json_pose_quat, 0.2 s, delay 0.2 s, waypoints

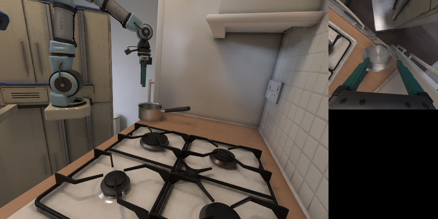R 509 -175 183, 0 1 -100, 19 98 1, 74. Camera 265 -967 298, 41 86 -29, 91 -41 7
{"arm": {"position": [0.509, -0.175, 0.183], "rotation": [0.001, -0.098, -0.995, -0.003], "gripper": 0.074}}

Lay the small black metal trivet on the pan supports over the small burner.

{"arm": {"position": [0.507, -0.278, 0.163], "rotation": [0.000, -0.163, -0.987, -0.002]}}
